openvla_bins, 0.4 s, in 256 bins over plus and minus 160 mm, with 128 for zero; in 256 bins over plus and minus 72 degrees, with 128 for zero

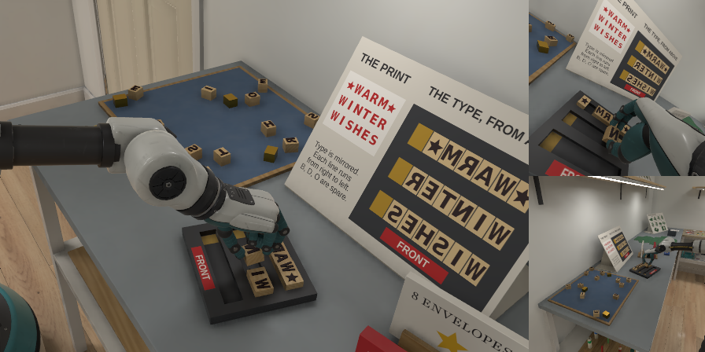R -17 105 811, 7 77 64, 94 -26 21, 22, tips 15 27 124, 24 64 125, 6 65 125, -10 43 56, -22 42 50. Base. Camera 635, 6 -80 -60

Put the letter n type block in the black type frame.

128 136 136 129 131 129 20 128 128 128 128 128 128 128 128 128 128 128 128 128 128 128 128 128 128
